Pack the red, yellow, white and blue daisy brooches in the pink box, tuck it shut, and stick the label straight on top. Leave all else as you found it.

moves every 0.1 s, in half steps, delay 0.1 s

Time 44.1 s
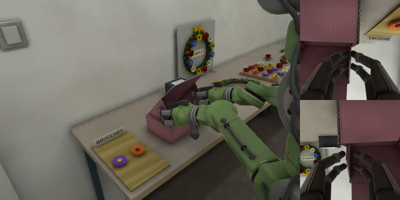C527 R545602455440532574422498438017t518482646i518515646m482515647r482483646e654575384 L508602425438532571425502434000t519507646i518493646m482493646r482507646e559577304

R540464458502496496500t500501500r500501500
R539454454508490486500 L500500500
R530444450517476463500
R517440452525462446500
R502440454530456436500
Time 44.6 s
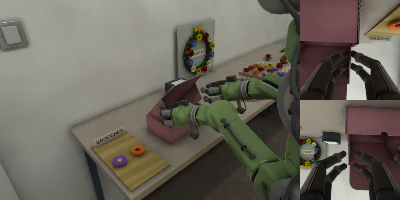C527 R554591443438537569432517429016t518484646i518516646m482516647r482484646e669567384 L508602425438532571425502434000t519507646i518493646m482493646r482507646e559577304

R489440460531454430500e481498512
R477442465530452429500e451508517 Le500506500
R469444470530450429500
R460446478532450427500
R455452486531450430500
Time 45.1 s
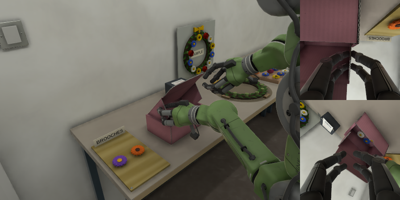C527 R550577433441559556491564424016t518484646i518516646m482516647r482484646e655566389 L508602425438532571425502434000t519507646i518493646m482493646r482507646e559578304

R456460495527456435500
R462472503523464447500t500504500i500497500m500495500r500504500
R470488509515476464500i500496500
R481502512509486480500t500505500m500495500r500504500
R489508509t500505500i500496500m500495500r500504500
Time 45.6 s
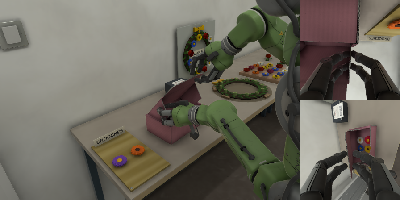C527 R540570433455572552545569443010t518488646i518513646m482512647r482487646e635561391 L508603425438532571425502434000t519507646i518493646m482493646r482507646e559578304

R494510506t500505500i500496500m500495500r500504500
R500510500501500502500t500505500i500496500m500495500r500504500
R507512493t500505500i500496500m500495500r500505500
R514520484503500501500i500496500r500505500
R517528482504500502500i500496500r500499500
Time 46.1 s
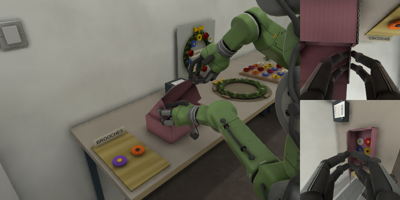C527 R540573434455572553547569445000t518494647i518509646m482506647r482491647e637563391 L508603425438532571425502434000t519507646i518493646m482493646r482507646e559578304

R517536482t500502499i500497499m500496498r500504498
R515542483501500502500t500506497i500492496m500490495r500510495
R511544488501500502500t500508496i500489494m500489494r500515494
R506540491501500502500t500509495i500488494m500489494r500515493 Lt500494497i500506497m500509496r500491496
R504532495t500506497i500492496m500493496r500511495 Lt500499500i500501500m500502500r500498500
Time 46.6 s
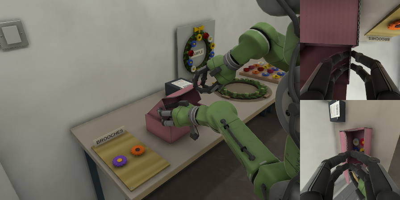C527 R543582430453570554545572447000t518495646i518507646m482503646r482491647e645565391 L508603425438532571425502434000t519508646i518493646m482493646r482507646e559578304

R502524496t500505498i500493497m500494497r500510496 Lt500501500i500499500m500499500r500501500
Lt500502500i500499500m500499500r500502500
Lt500501499i500498499m500498499r500502499
Lt500502499i500497499m500498499r500502499
Lt500506500i500493500m500493500r500507500
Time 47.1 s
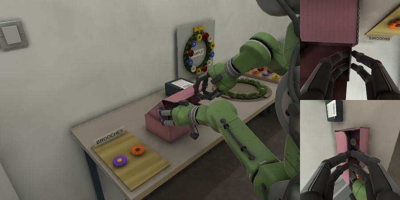C527 R543586429453570555545572447000t518496646i518507646m482503645r482491647e646566391 L508602425438531572425502434003t519510647i518492646m482491647r482509647e559578304

Lm500494500
Li500495501
L500502500
hold
Li500499500
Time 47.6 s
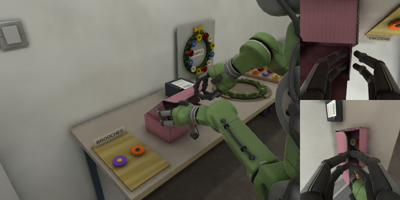C527 R544586429453570554545572447000t518496646i518507646m482503646r482491646e646566391 L508603425438532571425502434015t519516647i518485646m482484646r482516647e559578304

hold
hold
L513496480
L526490455
R500500500 L524490423
L511492405500500500500t499503500i500497500m500497500r500503500
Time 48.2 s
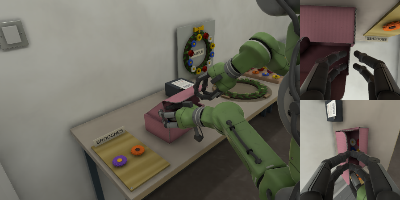C527 R543586429453570554545572447000t518496646i518507646m482503646r482491646e646566391 L511601416438532571425502434016t519516647i518484646m482484646r482516647e558575295

L480490416495500496500t499508500i500491500m500491500r500509500
L452480443490500492500t500513500i500486500m500486500r500514500
L438470480481498486500t500514500i500485500m500485500r500515500
L436466512477498482500r500510500
L440466529473502477500
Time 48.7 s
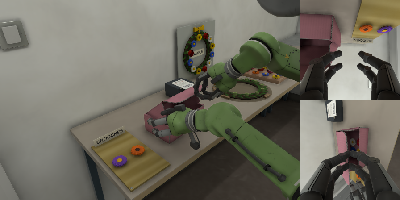C527 R544586429453570555545572447000t518496646i518507646m482503646r482491647e646566391 L500596404441546566426501433047t518532647i518469646m482469646r482531647e572571294

L444466545466504472500i500498500m500498500
L447462562460504466500
L458462579455502462500
L477468595450502458500
L502476608448502455500
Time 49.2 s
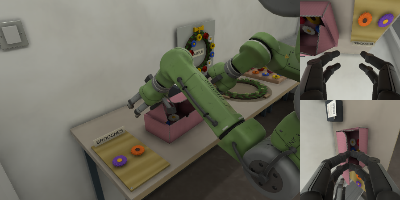C527 R543586429453570555545572447000t518496646i518507646m482503646r482491646e646566391 L489589421462581544424500435050t518533647i518467646m482467646r482533647e550573336

L526488612448502455500
L546500610453502459500
L562512605458502463500
L567522597466500469500
L566534589476500477500
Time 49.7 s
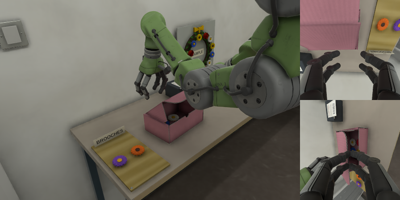C527 R543586429453570554545572447000t518496646i518507646m482503646r482491646e646566391 L501590449493600507424500436050t518533647i518467646m482467646r482533647e534551377

Re500502500 L555540572486500485500e499444574
L537542547493500493500
L521538522
L509534504
L501522497
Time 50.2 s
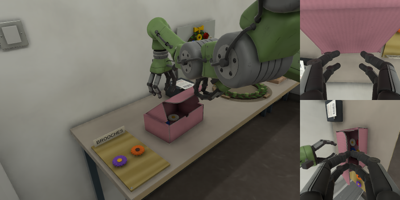C527 R544586429453570554545572447000t518496646i518507646m482503646r482491646e646566391 L509598461500600499423499436050t518533647i518467646m482467646r482533647e534544388

L500512496
hold
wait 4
L501498497
L501496497
hold
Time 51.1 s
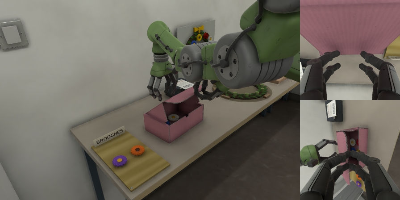C527 R543586429453570554545572447000t518496646i518507646m482503646r482491646e646566391 L509600460500600500423500436050t518533647i518467646m482467646r482533647e534545388

L501498497
hold
hold
L498504494500496500500
L495512489500490500500
L499514487
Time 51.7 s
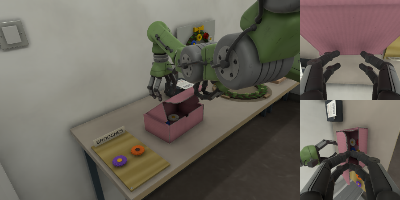C527 R543586429453570554545572447000t518496646i518507646m482503646r482491646e646566391 L509601459500600500426500433050t518533647i518467646m482467646r482533647e534546387

L504510491
L506506494
R500504500 L506504494
R498512501502498499500 L504504495500500500500
R497524502m500492497
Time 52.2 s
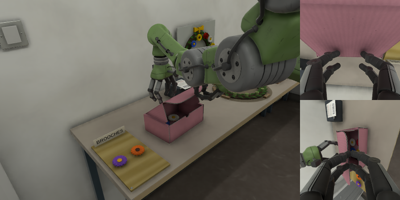C527 R544587429453570554545572447000t518497646i518508646m482504646r482492646e646566391 L509602458500600501427500432050t518533647i518468646m482467646r482533647e535547386

R495534503502496503500t500505498i500490496m500491496r500511496
R493542507506496506500t500503499i500491497m500493497r500509497 Li500499501
R489546512511496510500
R485548517513498513500t500502499i500490496
R480546520516498514500r500509496 Li500498501
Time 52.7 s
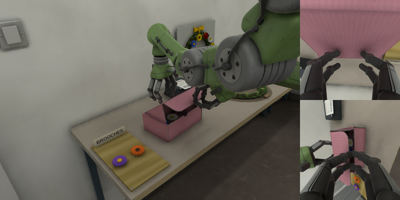C527 R542598431448564557542577453000t518499645i518510647m482504646r482492647e650568391 L509602459500600501427501432049t518533647i518468646m482467646r482533647e534547386

R476542525515496512500m500492496r500510496
R472528527510496508500t500504498i500488495m500490496r500511496 L503508493
R471514528t500506497i500488495m500488495r500511495
R474504526502500503500t500507497i500487495m500485494r500511495 Lt501500500i500498501
R476502525t500508496i500486493m500483492r500512494 L504508495
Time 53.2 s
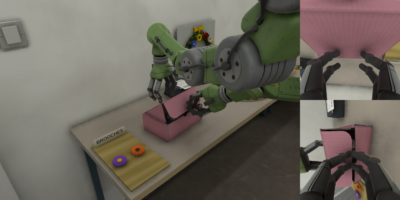C527 R536605438444556560539583459000t518497645i518508647m482507648r482495645e647571390 L509601459500600501427501432050t518533646i518468646m482467646r482533647e534547386

R480500520t500508496i500484493m500482491r500512494
R484498515 Li500497502
R488496508i500485493 L503510493
Lt500499500
L502508496
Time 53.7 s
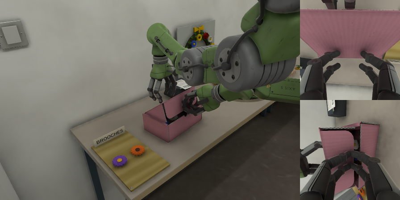C527 R533605441444556561538583459000t518498645i518508647m482506647r482496645e644572390 L509601459501600501427501432049t519533646i518468647m482467646r482533647e534547386

L502508496t499500500
R498498501
R498500501499498498500 L503510493498498501500i500496501
R500502500498496497500 L503512493
R502504499 L505514492
R504506495 L506518491
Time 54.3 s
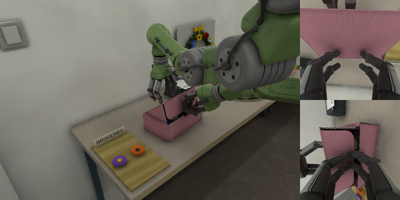C527 R533606441443558559540582459000t518498645i518508647m482506647r482496645e644572390 L509602458501600501427501431050t518533646i518467647m482467646r482533647e534547386

R506506494 L506518491
R505502492 L506520491
R505498492 L507522493
R505496492 L507522493499500503500
R510490489 L505522492502500503500
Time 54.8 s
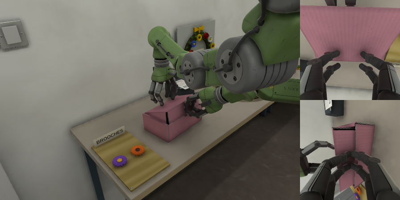C527 R535607439443558559540582459000t518498645i518508647m482506647r482496645e646572390 L510605457500600501427501431050t518533646i518467647m482467646r482533647e535549384

R517484482 L505520492504500507500i500496501
R523480476 L504516495509500511500
R523478473i500485493 L506514494511500514500
R519480478 L503512493511500514500
R514484484 L504510495510500512500i500498500
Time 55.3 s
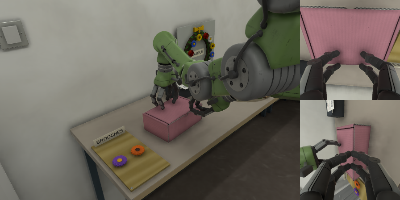C527 R540603434443557559540582459000t518497645i518508646m482506647r482495645e651570390 L511608457493599508427500431051t518533646i518466647m482467646r482533647e538554380

R508490490 L502508496508500509500
hold
Rt500503499i500493497m500491496r500505498 L501510497502500503500
Rt500501499i500496498m500494497r500502499 Li500499501
Rt500501499r500502499 Lt501500500
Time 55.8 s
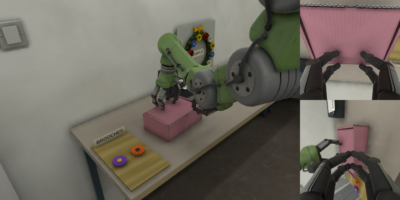C527 R541601432443557559540582459000t518496646i518508647m482506647r482494646e653569391 L511608457488598513427501431051t518533646i518466646m482467646r482533647e540558376

Rt500501499r500502499
Li500499501
Rm500495497 L500510496t500500501
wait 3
R512490526r500503498 L497488499495500496500t500498500i500501501m500502500r500498500
R525482558t500499500i500499499m500499499r500500499 L495468503490500492500t500495500i500505500m500505500r500495500
R531482587500506500500t500492500i500505500m500507500r500493500 L485450517488500489500t500494500
